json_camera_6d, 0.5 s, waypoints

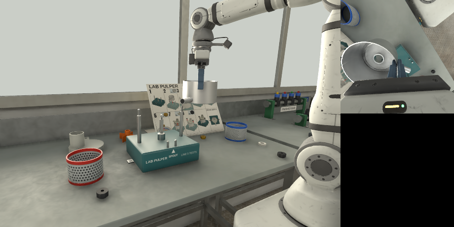R 111 -100 714, -1 98 21, -13 20 -97, 3. Camera 332, 2 -98 -21
{"arm": {"position": [0.111, -0.100, 0.714], "rotation": [0.992, 0.037, -0.123, -0.128, 0.205, -0.970], "gripper": 0.003}}

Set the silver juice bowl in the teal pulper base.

{"arm": {"position": [0.051, -0.120, 0.691], "rotation": [0.801, -0.120, 0.587, 0.599, 0.177, -0.781], "gripper": 0.000}}
